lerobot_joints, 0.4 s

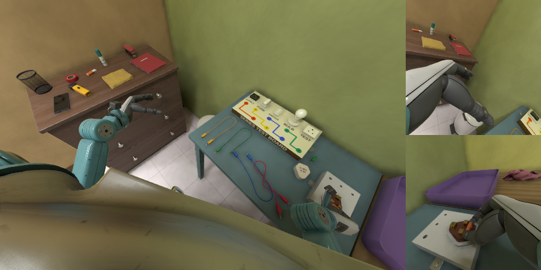R joints -20 24 -14 120 137 95 -24, 302 -419 62, 66 -35 -66, -47 -88 0, 11, tips 16 28 124, 15 63 125, 6 45 63. L joints -16 14 26 131 40 -49 64, 429 340 219, 68 -63 -39, -65 -76 9, 96, tips 15 12 123, 21 -106 124, 4 -106 125. Torso joints 388. Base. Camera 109 22 617, 51 17 -84, 32 -95 0
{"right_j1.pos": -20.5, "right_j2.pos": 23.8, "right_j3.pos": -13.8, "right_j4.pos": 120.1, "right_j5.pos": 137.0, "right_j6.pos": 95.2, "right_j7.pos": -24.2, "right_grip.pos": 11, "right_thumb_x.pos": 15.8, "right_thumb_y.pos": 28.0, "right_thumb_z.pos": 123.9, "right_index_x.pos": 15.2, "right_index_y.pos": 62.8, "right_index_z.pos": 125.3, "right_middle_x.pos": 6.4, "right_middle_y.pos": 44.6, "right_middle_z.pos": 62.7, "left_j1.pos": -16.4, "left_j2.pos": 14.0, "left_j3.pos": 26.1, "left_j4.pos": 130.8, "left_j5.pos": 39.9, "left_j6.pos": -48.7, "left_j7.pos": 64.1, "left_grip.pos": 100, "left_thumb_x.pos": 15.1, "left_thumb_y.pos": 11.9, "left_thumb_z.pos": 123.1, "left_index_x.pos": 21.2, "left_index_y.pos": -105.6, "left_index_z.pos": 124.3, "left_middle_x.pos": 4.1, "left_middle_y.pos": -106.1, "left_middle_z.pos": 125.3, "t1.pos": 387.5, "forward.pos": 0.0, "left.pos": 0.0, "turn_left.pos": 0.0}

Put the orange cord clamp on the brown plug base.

{"right_j1.pos": -20.3, "right_j2.pos": 23.8, "right_j3.pos": -13.8, "right_j4.pos": 119.9, "right_j5.pos": 137.1, "right_j6.pos": 95.1, "right_j7.pos": -24.2, "right_grip.pos": 15, "right_thumb_x.pos": 15.8, "right_thumb_y.pos": 25.0, "right_thumb_z.pos": 124.0, "right_index_x.pos": 15.4, "right_index_y.pos": 65.0, "right_index_z.pos": 125.5, "right_middle_x.pos": 6.3, "right_middle_y.pos": 44.2, "right_middle_z.pos": 63.0, "left_j1.pos": -16.3, "left_j2.pos": 14.0, "left_j3.pos": 26.1, "left_j4.pos": 130.8, "left_j5.pos": 39.8, "left_j6.pos": -48.8, "left_j7.pos": 64.1, "left_grip.pos": 100, "left_thumb_x.pos": 15.1, "left_thumb_y.pos": 11.9, "left_thumb_z.pos": 123.1, "left_index_x.pos": 21.2, "left_index_y.pos": -105.6, "left_index_z.pos": 124.3, "left_middle_x.pos": 4.1, "left_middle_y.pos": -106.1, "left_middle_z.pos": 125.3, "t1.pos": 387.5, "forward.pos": 0.0, "left.pos": 0.0, "turn_left.pos": 0.0}
